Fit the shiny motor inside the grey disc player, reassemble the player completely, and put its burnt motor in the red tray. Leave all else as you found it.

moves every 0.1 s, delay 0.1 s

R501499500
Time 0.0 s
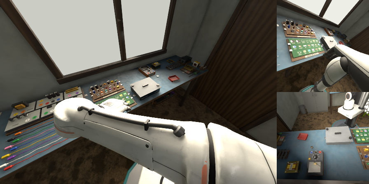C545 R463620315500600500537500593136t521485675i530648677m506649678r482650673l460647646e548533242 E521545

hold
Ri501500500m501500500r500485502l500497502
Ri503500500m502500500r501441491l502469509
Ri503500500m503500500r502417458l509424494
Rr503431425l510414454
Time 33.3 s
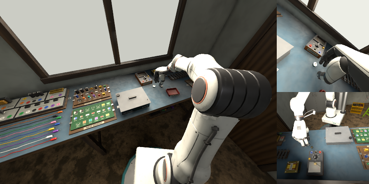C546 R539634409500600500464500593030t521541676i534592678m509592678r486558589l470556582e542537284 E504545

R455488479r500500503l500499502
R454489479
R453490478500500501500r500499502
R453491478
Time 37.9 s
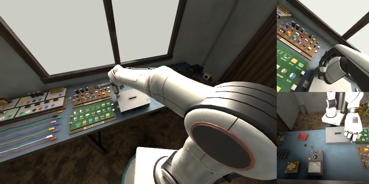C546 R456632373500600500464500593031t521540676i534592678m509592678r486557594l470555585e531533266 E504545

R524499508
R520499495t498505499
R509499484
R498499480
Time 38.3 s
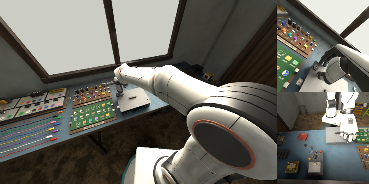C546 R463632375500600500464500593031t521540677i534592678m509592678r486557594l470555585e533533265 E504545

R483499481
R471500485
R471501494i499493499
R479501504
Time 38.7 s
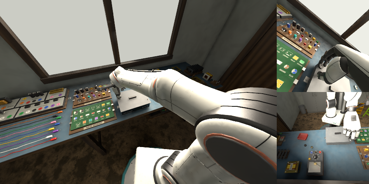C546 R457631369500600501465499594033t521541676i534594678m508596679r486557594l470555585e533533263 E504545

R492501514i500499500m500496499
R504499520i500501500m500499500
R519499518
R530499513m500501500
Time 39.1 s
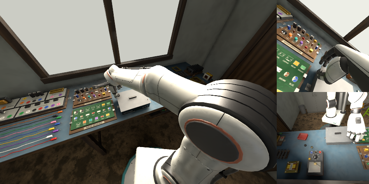C546 R452632374501600500464500593030t521540676i533592678m509592678r486557594l470555585e529533268 E504545

R532499504
R524500495t491509499
R510499485t498503500
R498499480t501500500
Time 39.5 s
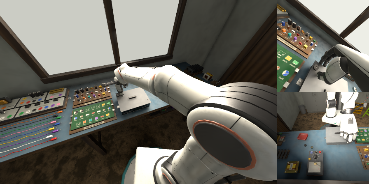C546 R463632376500600500464500593031t521540676i533593678m509593678r486557594l470555585e533533265 E504545

R482499481
R471500485t501499500
R471501494i500493499
R478501504m501496499
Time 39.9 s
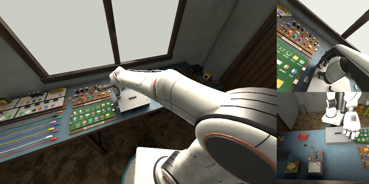C546 R457632369500600501465499594034t521541677i533595678m508597679r486557594l470555585e534533263 E504545

R491501514i500499500m500496499
R504499519m500499500
R520498518i500501500
R531499513
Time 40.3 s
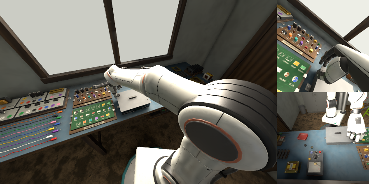C546 R452632374501600500464500593031t521540677i533592678m509592678r486557594l470555585e529533268 E504545

R531499504
R523499495t492509498
R510499485t498504499
R498499480t500501500
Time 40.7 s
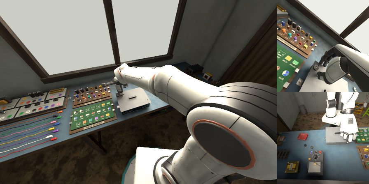C546 R463632376500600500464500593032t521540677i533593678m509593678r486557594l470555585e533533265 E504545

R482499480t501499500
R471499485
R471501494i500493499
R479501505
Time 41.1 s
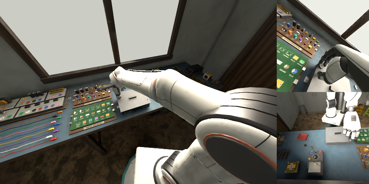C546 R457632369500600501465499594034t521540676i534595678m508597679r486557594l470555585e533533263 E504545

R491500514i500499500m500496499
R504499519m500499500
R520499518
R531499513
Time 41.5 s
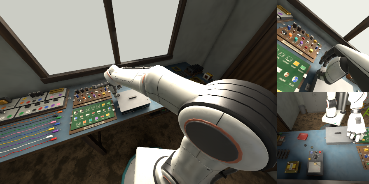C546 R452632374501600500464500593031t521540676i534592678m509592678r486557594l470555585e529533268 E504545

R531499504t493504500
R523499495t492509499
R510499484t498503500
R498499480t501500500
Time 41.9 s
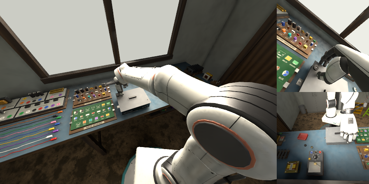C546 R463632376500600500464500593031t521540677i534592678m509592678r486557594l470555585e533533265 E504545

R482499481
R472500484
R479501489
R492501494
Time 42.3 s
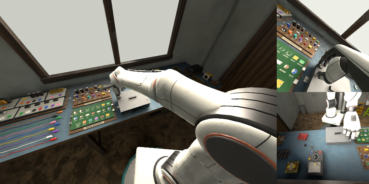C546 R457632369500600501465499594034t521541677i534594678m508597679r486557594l470555585e534533262 E504545

R499501496m500493498
Rm500492498
Rm500490497
R497501501m500489497
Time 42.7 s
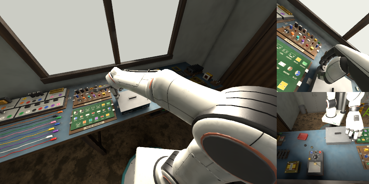C546 R455631368500600501464499593034t522541677i534592678m509599680r486557594l470555585e533533263 E504545

R489501506m500488496
R490501512m500490497
R499499518m500497499
R514499519m500504501
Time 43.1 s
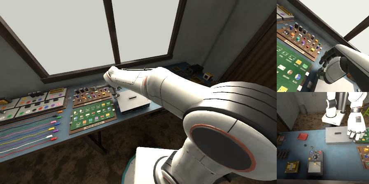C546 R452632371500600500464500593028t522541677i534592678m509587676r486557594l470555585e530533267 E504545

R527499516m500506502
R532499508t496502499
R528500498t491508498
R515499488t495507498
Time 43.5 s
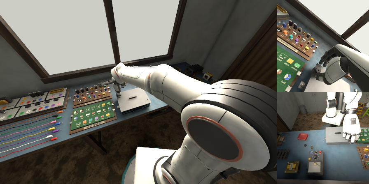C546 R460632377500600500464500593035t524536678i534592678m509592678r486557594l470555585e531533267 E504545

R503499481t499501500
R488499480t501500501
R474499482t502499501
R470501490
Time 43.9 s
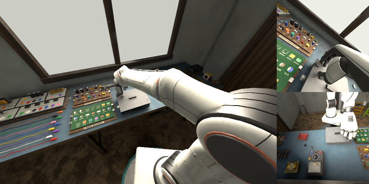C546 R462632371500600501465499593033t520541676i534598679m509593678r486557594l470555585e534533262 E504545

R475501501i500495499
R486501511i500499500m500495499
R499499518
R514499519i500501500
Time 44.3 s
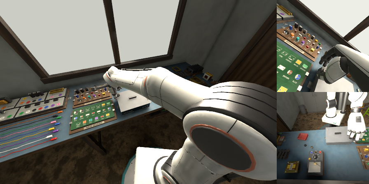C546 R452632371501600500464500593030t521540677i534592678m509593678r486557594l470555585e530533267 E504545

R527499516
R532498508m500501500
R529499498t489507498
R515499488t495507498
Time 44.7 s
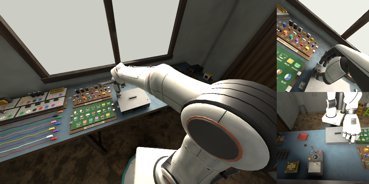C546 R460632377500600500464500593036t524535678i534592678m509592678r486557594l470555585e531533267 E504545

R503500481t499501500
R488500480t501500500
R474499482t502499500
R470500490i500494499
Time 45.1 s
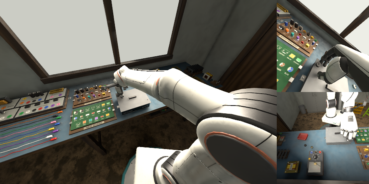C546 R462632371500600501465499593034t520541677i534598679m509593678r486557594l470555585e534533262 E504545

R475500501i500495499
R486501511i500499500m500494499
R499499518m500498499
R514499519
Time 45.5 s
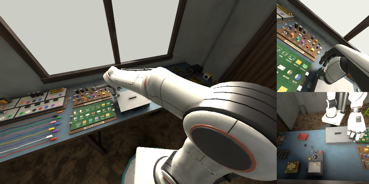C546 R451632371501600500464500593031t521541676i534592678m509593678r486557594l470555585e530533267 E504545

R527499516
R532499508t496501500
R529500499t489507499
R515499488t494507499
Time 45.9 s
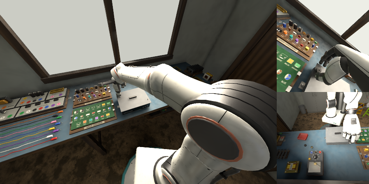C546 R460632377500600500464500593036t524535677i534592678m509592677r486557594l470555585e531533267 E504545

R503499480t499502500
R488499480t502500500
R474500483t502499500
R470501490
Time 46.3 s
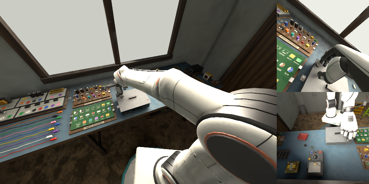C546 R461632371499600501465499593033t520541677i534598679m509592677r486557594l470555585e534533262 E504545

R475500501i499495499
R486501510i500499499
R499499518
R514499519i500501500
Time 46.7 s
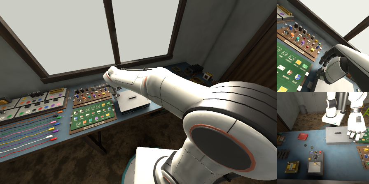C546 R451632371501600500464500593030t521541676i533591678m509593678r486557594l470555585e530533267 E504545

R528499516
R532499508
R529500499t490507499
R515499488t495507499
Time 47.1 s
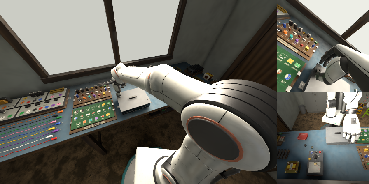C546 R460632377500600500464500593036t524536677i533592678m509593677r486557594l470555585e531533267 E504545

R503499480t499501500
R488499480t501500500
R474499483t502499500
R474501487i500494499
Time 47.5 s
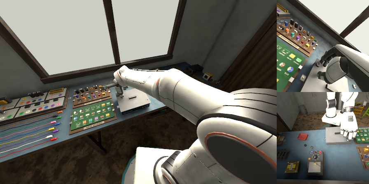C546 R462632371500600501465499593033t520541677i533598679m509592677r486557594l470555585e535533262 E504545

R487500492i500495499
Ri500499500
Rm500492498
R502501498m500491498
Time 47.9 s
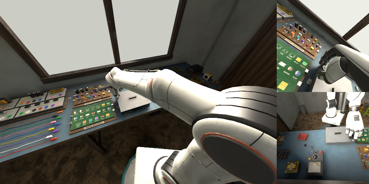C546 R455631368500600501464499593033t521541676i534592678m509599679r486557594l470555585e533533263 E504545

R497501501m500490498
R490501506m500489497
R491501512m499490497
R499499518m499496499
